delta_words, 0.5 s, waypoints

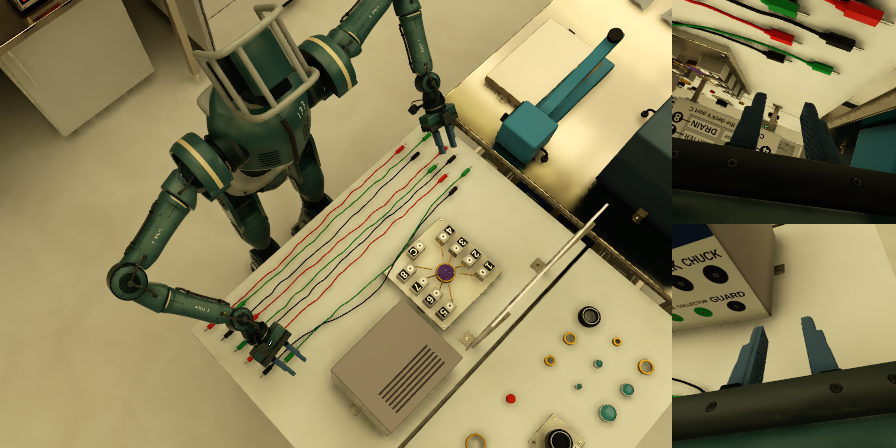R -118 1692 258, 69 54 -48, -61 9 -79, 35. L 331 1674 913, 35 65 -67, 78 19 59, 36. Base. Camera 1783, -1 93 37, 100 1 0

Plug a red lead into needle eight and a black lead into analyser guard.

R left 25 down 15 near 18 tipaway 11 cw 39 L right 34 down 24 away 28 tipnear 3 ccw 41 tipright 1 B500500500
